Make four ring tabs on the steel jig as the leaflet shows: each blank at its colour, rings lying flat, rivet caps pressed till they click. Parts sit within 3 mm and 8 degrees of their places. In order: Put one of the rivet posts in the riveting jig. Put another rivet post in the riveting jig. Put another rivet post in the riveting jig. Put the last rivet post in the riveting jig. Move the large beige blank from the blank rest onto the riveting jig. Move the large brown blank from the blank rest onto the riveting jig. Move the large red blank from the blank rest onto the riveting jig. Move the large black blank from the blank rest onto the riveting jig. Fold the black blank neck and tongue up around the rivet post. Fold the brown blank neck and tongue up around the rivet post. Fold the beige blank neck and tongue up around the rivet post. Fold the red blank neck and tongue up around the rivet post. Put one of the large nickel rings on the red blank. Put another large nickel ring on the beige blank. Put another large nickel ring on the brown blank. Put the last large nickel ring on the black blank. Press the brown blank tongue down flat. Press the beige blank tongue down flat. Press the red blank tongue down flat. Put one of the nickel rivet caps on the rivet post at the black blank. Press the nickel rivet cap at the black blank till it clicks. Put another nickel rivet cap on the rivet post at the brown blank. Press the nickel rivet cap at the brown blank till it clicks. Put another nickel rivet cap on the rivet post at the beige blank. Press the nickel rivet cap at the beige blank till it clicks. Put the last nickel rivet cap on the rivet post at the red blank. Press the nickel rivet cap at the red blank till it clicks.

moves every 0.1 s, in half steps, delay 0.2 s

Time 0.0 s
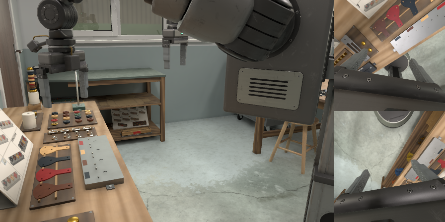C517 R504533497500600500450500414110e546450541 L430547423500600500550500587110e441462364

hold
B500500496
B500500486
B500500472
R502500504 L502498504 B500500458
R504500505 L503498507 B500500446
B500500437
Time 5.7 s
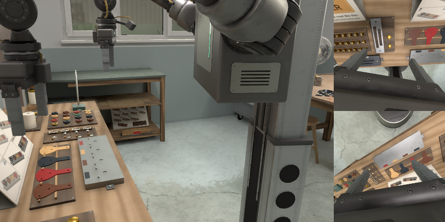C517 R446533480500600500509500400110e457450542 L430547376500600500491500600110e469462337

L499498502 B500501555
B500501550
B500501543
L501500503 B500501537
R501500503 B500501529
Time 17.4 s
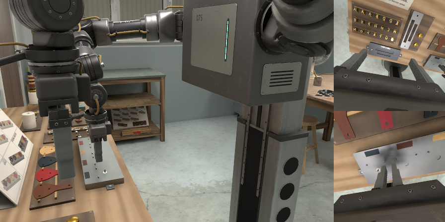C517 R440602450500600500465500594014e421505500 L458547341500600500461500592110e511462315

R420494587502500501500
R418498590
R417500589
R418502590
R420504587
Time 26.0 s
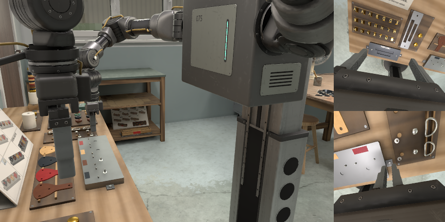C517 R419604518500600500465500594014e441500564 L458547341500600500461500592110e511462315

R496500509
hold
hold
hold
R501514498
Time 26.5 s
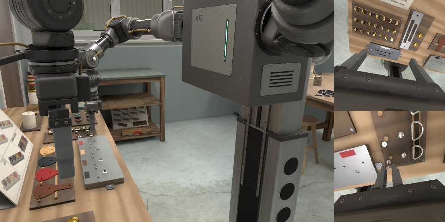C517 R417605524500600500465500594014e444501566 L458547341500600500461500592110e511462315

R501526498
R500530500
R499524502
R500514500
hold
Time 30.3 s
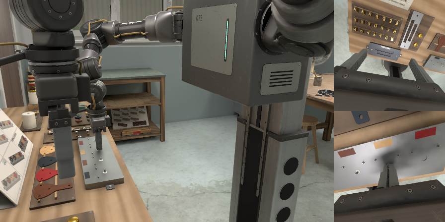C517 R434608481500600500465500594003e425506532 L458547341500600500461500592110e511462315

R500500500500500500511
hold
hold
hold
R500492500
R500480500
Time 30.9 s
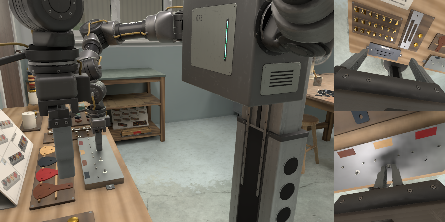C517 R434608481500600500465500594014e425506532 L458547341500600500461500592110e511462315

R491472513500502500500
R476472534500506500500
R458476558500508500500
R440484578500510500500e530476576
R433492590500512500500e534478577
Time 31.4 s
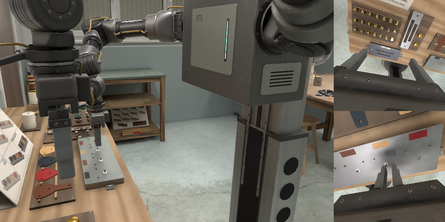C517 R432604484500600500466500594014e426503536 L458547341500600500461500592110e511462315

R431498593500512500500
R432506592500512500500
R429512592500512500500
R440514578500510500500
R456512557
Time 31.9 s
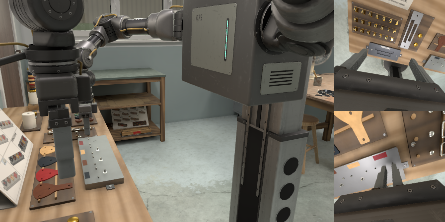C517 R415602506500600500476500597014e434499553 L458547341500600500461500592110e511462315

R473508535502504501500
R486504517
R495502508
hold
hold
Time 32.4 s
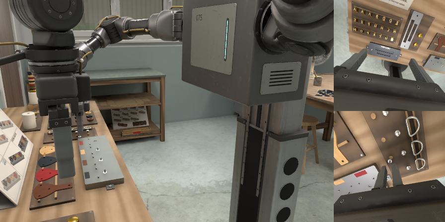C517 R405605519501600500481500598014e437501558 L458547341500600500461500592110e511462315

hold
hold
R500512500
R500526500
R500530500
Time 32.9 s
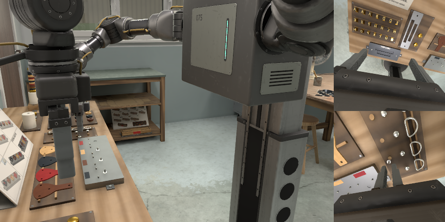C517 R405605520500600500481500598014e437501558 L458547341500600500461500592110e511462315

R498522499499502502500
R500514500
R500506500
hold
hold
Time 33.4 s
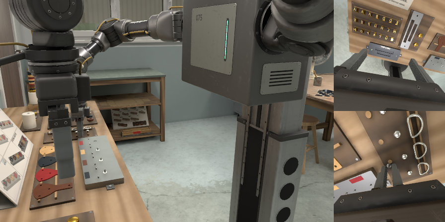C517 R405611520500600500482500598014e437504557 L458547341500600500461500592110e511462315

R500500500500500500486
hold
hold
hold
hold
hold
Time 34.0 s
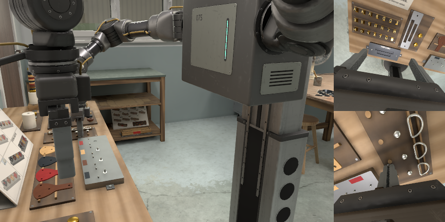C517 R405611520500600500482500598003e437504557 L458547341500600500461500592110e511462315

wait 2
R500484500
R504470498500498500500
R516464486500496500500e503476507
R532470473500492500500
R551480457501486498500
R563488446500484500500
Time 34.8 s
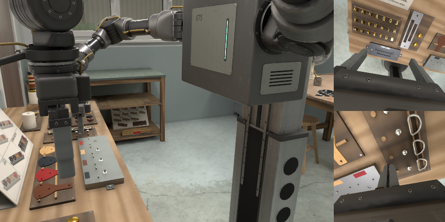C517 R407605518499600500480500598003e437501558 L458547341500600500461500592110e511462315

R569496440500484500500
R566504445498486499500
R551506457498488499500
R534506472498492499500
R518504483500496500500
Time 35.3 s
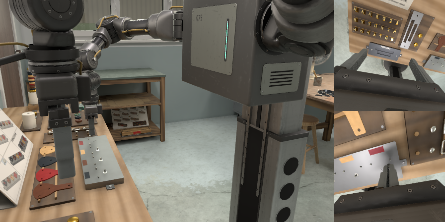C517 R422604505499600500468500595003e435501555 L458547341500600500461500592110e511462315

R510502492
hold
hold
hold
R500508500
R500518500e495502492
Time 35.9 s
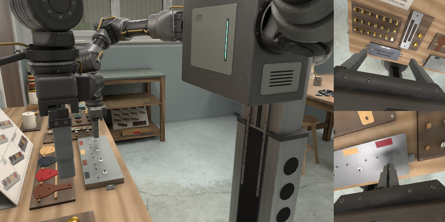C517 R426605502499600500465500594003e434502553 L458547341500600500461500592110e511462315

R500518500e495502492
R500512500e497504493
R500508500e500506500
R500506500
hold
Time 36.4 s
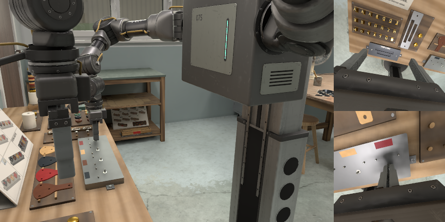C517 R426608502499600500465500594003e433503551 L458547341500600500461500592110e511462315

hold
R500500500
hold
hold
R500500500500500500511
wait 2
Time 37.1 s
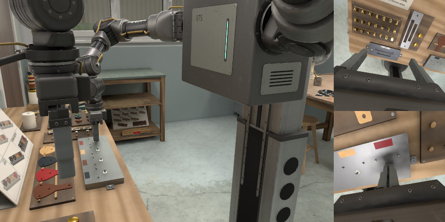C517 R426608502499600500465500594003e433504551 L458547341500600500461500592110e511462315

hold
hold
hold
R500492500
R500480500
R488472492500500500528
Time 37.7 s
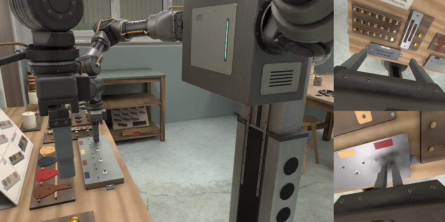C517 R426608502499600500465500594014e433504551 L458547341500600500461500592110e511462315

R467472481
R441478467
R420486454
R409496446
R407506445
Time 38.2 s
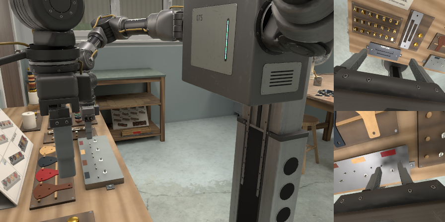C517 R418602497499600500465500594042e431500549 L458547341500600500461500592110e511462315

R420510454500500500500e474504429
R442510468e480500442
R464506482e488500464
R482504491e493506481
R492500495
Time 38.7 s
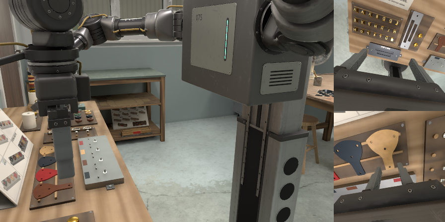C517 R398604486500600500465500594042e424501531 L458547341500600500461500592110e511462315

R498500499500500500500
hold
hold
R502514501
R502526501
R502530501
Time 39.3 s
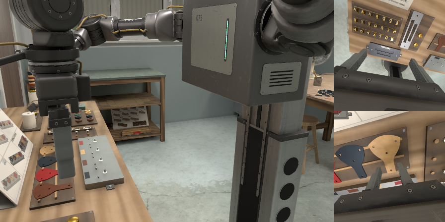C517 R397604485500600500465500594042e424501529 L458547341500600500461500592110e511462315

R500524500
R500514500
R500506500
hold
hold
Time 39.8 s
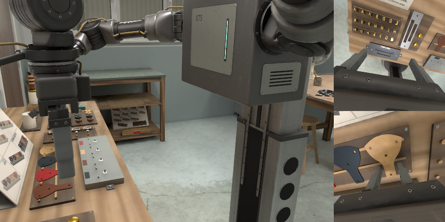C517 R397610485500600500465500594042e424505528 L458547341500600500461500592110e511462315

R500500500500500500460
R500500500500500500460
R500500500500500500460
R500500500500500500472
hold
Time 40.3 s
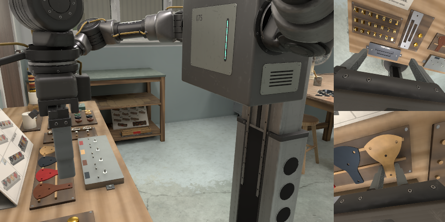C517 R397610485500600500465500594026e424505527 L458547341500600500461500592110e511462315

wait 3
R500494500
R500486500
R500476500
R506470499
R524468499
R550472499
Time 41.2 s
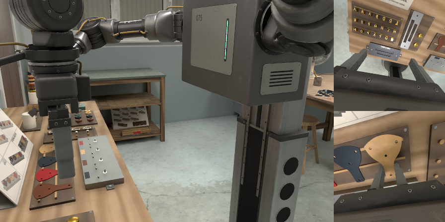C517 R397609485500600500465500594026e424504528 L458547341500600500461500592110e511462315

R579478499
R598484496
R608494498e508498522
R611500498e504500512
R608508495
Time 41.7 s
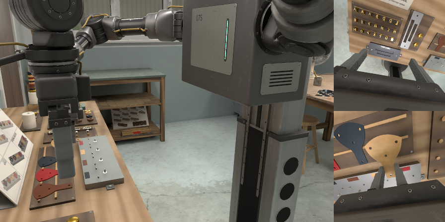C517 R411601485500600500465500594026e425501535 L458547341500600500461500592110e511462315

R600512496
R578510498
R555508500
R529506500
R514504500
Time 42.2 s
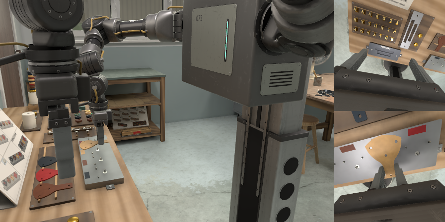C517 R436603484500600500465500594026e426503536 L458547341500600500461500592110e511462315

hold
hold
hold
R500508500
R502516501
R502520501
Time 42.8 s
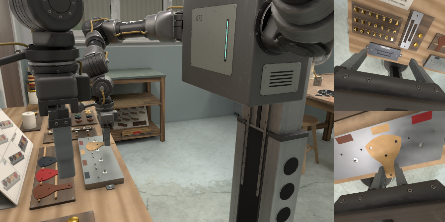C517 R440604484500600500465500594026e426504535 L458547341500600500461500592110e511462315

R500516500
R500512500
R500510500
hold
R500504500
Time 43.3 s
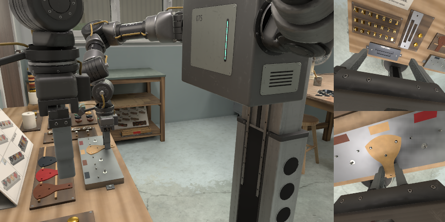C517 R440608484500600500465500594026e426507534 L458547341500600500461500592110e511462315

hold
hold
hold
R500498500506500487500
R502496501510500473500
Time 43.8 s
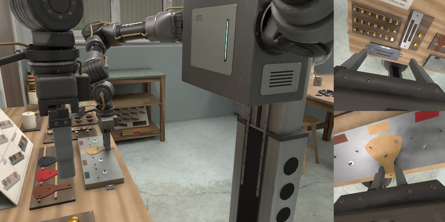C517 R440609484500600500465500594026e426508534 L458547341500600500461500592110e511462315

R501496498513500465500
R500496500514500464500
R500496500513500465500
R500496500513500465500e488498449
R500496500513498465500
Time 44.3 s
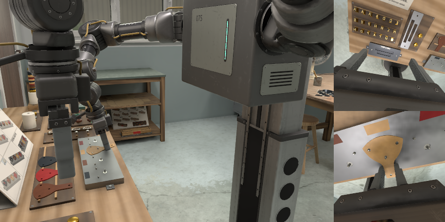C517 R441608484524597509465500594026e424507529 L458547341500600500461500592110e511462315

R498496499514498466500
R500496500514500466500
R500496500514500466500
R500498500513500465500e495518419
R500498500513500468500
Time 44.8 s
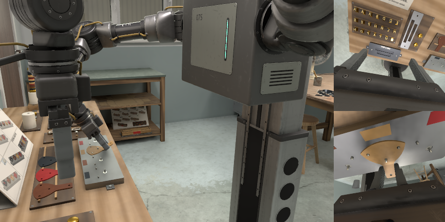C517 R441607484549585519464500593026e422509516 L458547341500600500461500592110e511462315

R498496499509500479500e501508436
hold
hold
hold
hold
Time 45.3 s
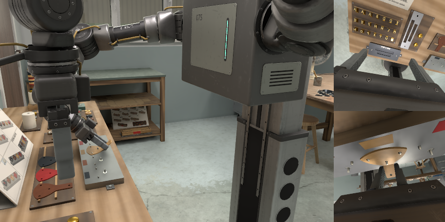C517 R440607484566571525465500594026e422511500 L458547341500600500461500592110e511462315

R500500500500500500516
hold
hold
hold
hold
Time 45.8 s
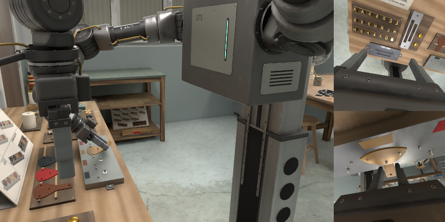C517 R440607484566571525465500594037e422511500 L458547341500600500461500592110e511462315

hold
R494488498497500508500
R481468493492500523500
R475460477488500530500
R478472453490500527500
R480486428492502523500
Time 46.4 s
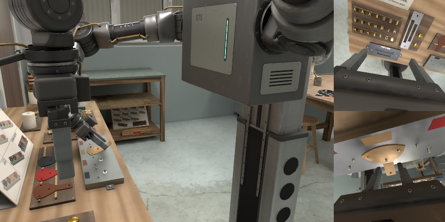C517 R439604483561576523465500594042e421508505 L458547341500600500461500592110e511462315

R478490408491502525500
R476492397490500527500
R478494398490500527500
R477498399489500528500
R476502397489500528500
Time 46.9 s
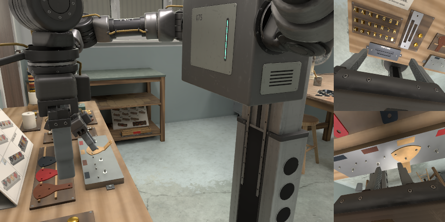C517 R433599465542590516465500594042e420502501 L458547341500600500461500592110e511462315

R476508397489500528500e509496434
R476512397487502527500e511498435
R475514398489502528500
R476516401490500527500
R480516416492500523500
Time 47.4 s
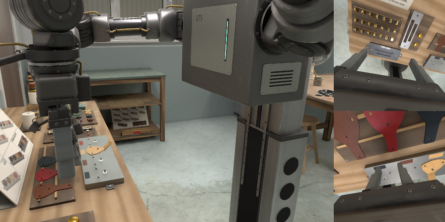C517 R427601439519598507466500594042e422501486 L458547341500600500461500592110e511462315

R486514441494500517500
R492508464495500511500
R495504482496500507500
R498502492
hold
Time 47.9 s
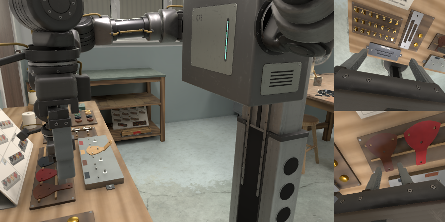C517 R422604420502600501466500594042e426503472 L458547341500600500461500592110e511462315

hold
hold
R501514503
R501526503500498500500
R501530503
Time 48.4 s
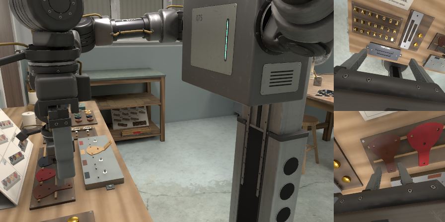C517 R422604419500600500466500594042e426503471 L458547341500600500461500592110e511462315

R498522499
R500514500
R500508500
hold
hold
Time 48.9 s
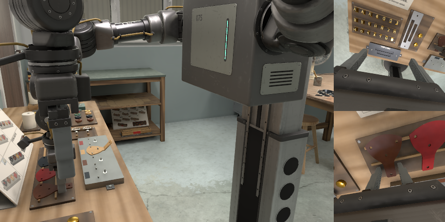C517 R422610419500600500465500594042e427507471 L458547341500600500461500592110e511462315

R499498502500500500460
R500498500500500500460
R500500500500500500460
R500500500500500500469
hold
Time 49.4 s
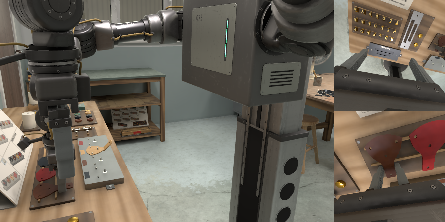C517 R422610419500600500465500594031e427508471 L458547341500600500461500592110e511462315

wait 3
R500494500
R500486500
R500476500
R502470504
R513470520
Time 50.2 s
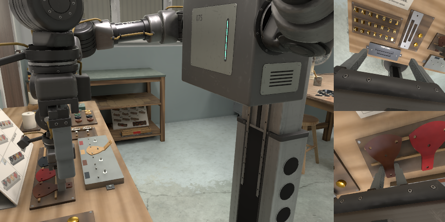C517 R422609419500600500465500594026e427507471 L458547341500600500461500592110e511462315

R526474541
R539478565
R549484579
R554488587e483488575
R553494588e487486568
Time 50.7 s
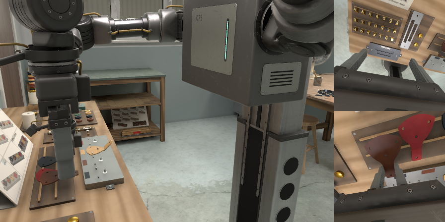C517 R426602426500600500465500594026e424502479 L458547341500600500461500592110e511462315

R553500588e491498566
R554506587e493504567
R552510586
R550514582
R539514565
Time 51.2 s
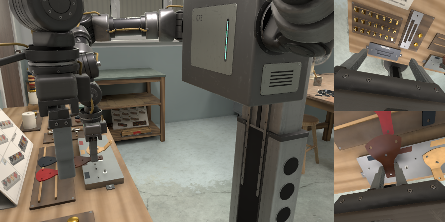C517 R438601446500600500465500594026e421500497 L458547341500600500461500592110e511462315

R525508542
R513504520
R508502510
R504502505
hold
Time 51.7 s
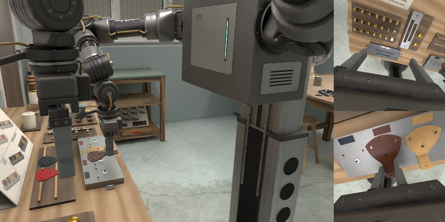C517 R448604463500600500465500594026e421503508 L458547341500600500461500592110e511462315

hold
hold
hold
R500508500500498500500
R500516500
R500520500
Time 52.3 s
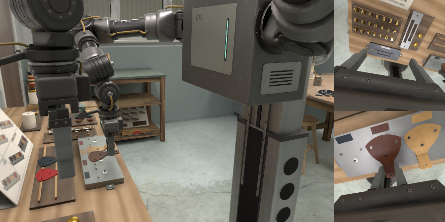C517 R448604463500600500465500594026e421504508 L458547341500600500461500592110e511462315

R500516500
R500512500
R500510500
R500506500
R500504500
